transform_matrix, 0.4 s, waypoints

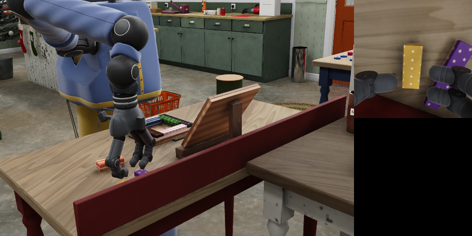R 950 -439 67, 0 1 -100, -42 91 1, 37, tips 0 -31 159, 15 29 160, -15 29 160. Base. Camera 1803 -878 524, -78 54 -32, 58 81 -4
matrix: -0.905 -0.425 -0.002 0.950 -0.425 0.905 0.007 -0.439 -0.001 0.008 -1.000 0.067; gripper: 0.037; thumb: 0.000 -0.031 0.159; index: 0.015 0.029 0.160; middle: -0.015 0.029 0.160
base: 0.000 0.000 0.000

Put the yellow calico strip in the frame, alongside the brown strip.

matrix: -0.909 -0.417 0.000 0.949 -0.417 0.909 0.001 -0.438 0.000 0.001 -1.000 0.026; gripper: 0.038
